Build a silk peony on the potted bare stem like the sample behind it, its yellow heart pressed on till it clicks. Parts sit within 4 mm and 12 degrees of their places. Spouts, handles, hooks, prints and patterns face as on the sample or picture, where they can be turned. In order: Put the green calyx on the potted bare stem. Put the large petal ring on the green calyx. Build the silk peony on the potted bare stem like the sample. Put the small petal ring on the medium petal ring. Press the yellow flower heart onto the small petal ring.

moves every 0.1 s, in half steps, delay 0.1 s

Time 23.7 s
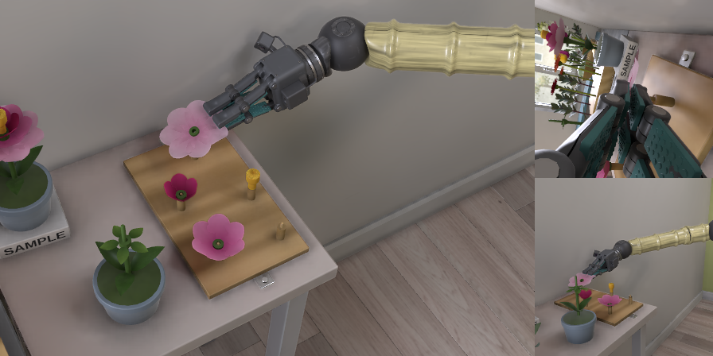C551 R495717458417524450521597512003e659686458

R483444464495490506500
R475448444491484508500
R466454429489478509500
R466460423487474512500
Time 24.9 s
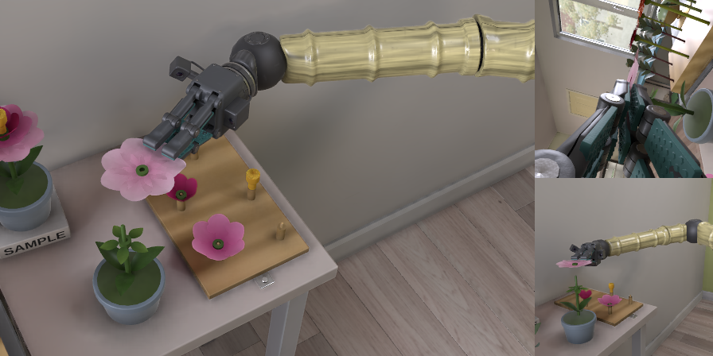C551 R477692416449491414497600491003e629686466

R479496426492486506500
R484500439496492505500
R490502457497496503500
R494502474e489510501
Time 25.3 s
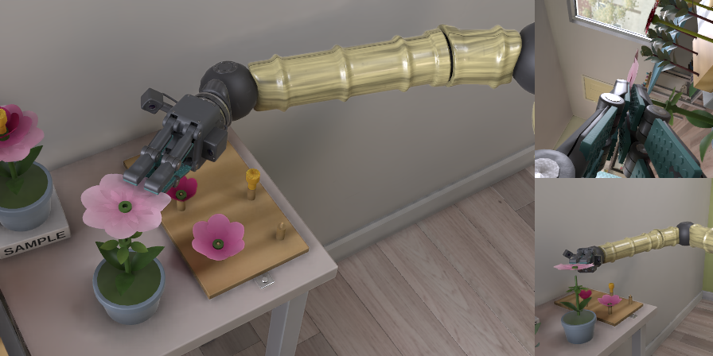C551 R473692401458484411493599485003e617688467

R496498489e494506500
R498498496e500500500
Re500498500
hold
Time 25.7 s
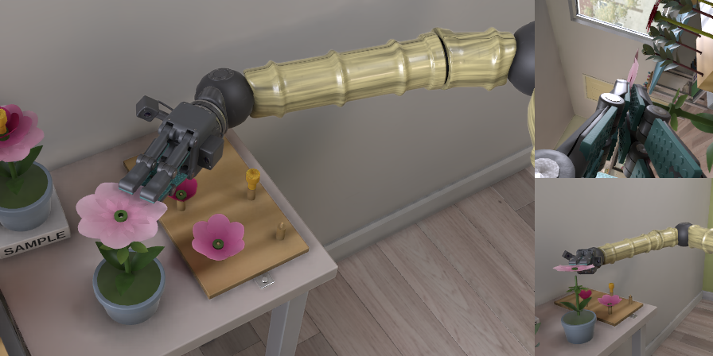C551 R473692398458483411493599485003e615689467

hold
hold
R500504500
R502510501
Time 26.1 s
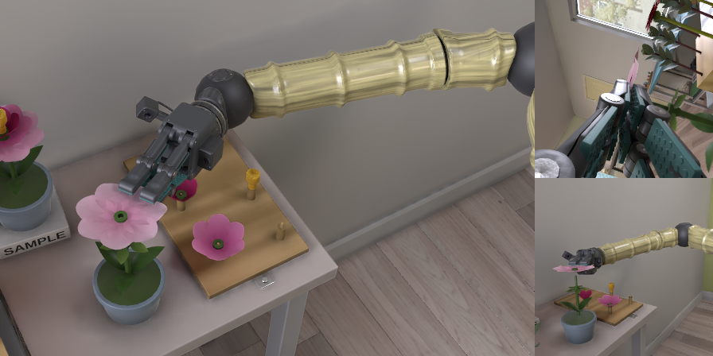C551 R472692399458483411493599485003e615689467

R503512500
R503514500
R501514498
R500514500501500498500
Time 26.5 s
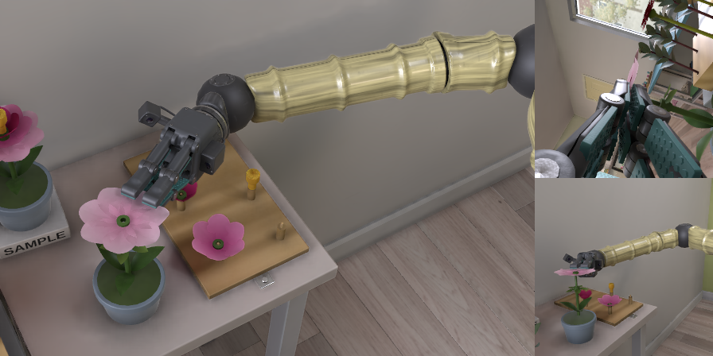C551 R473695399458483411493599485003e616690467

R498516499510500495500
R498518499517500493500
R500516497525500490500
R500514497530500486500
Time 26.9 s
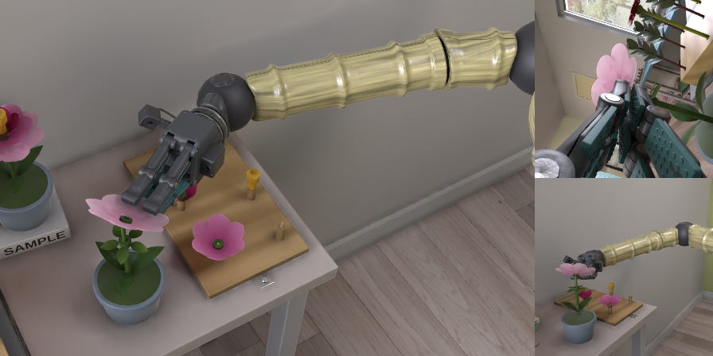C551 R473698399458492410497600492003e616688467

R500512497529500485500
R498512499525500487500
R500508500517500493500
R500502500
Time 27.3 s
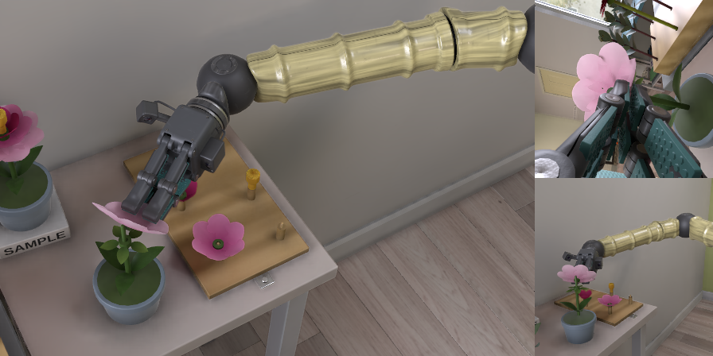C551 R473701399458513410506599511003e616678467

hold
hold
R498488499490500502500
R500476497482500506500
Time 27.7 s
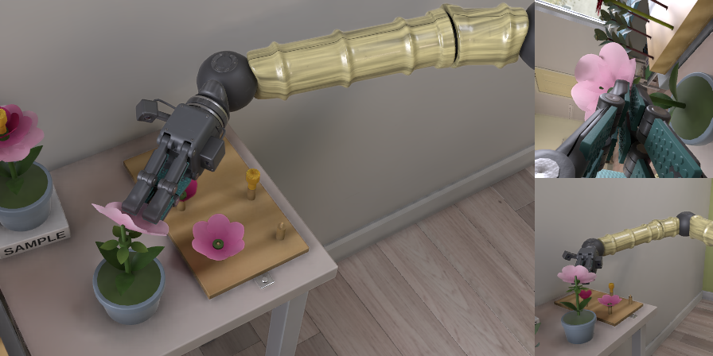C551 R473701399458513410506599512003e616677466

R498472499474500509500
R500470500468500512500e499554504
R500472500471500512500e505552504
R502476501477500509500
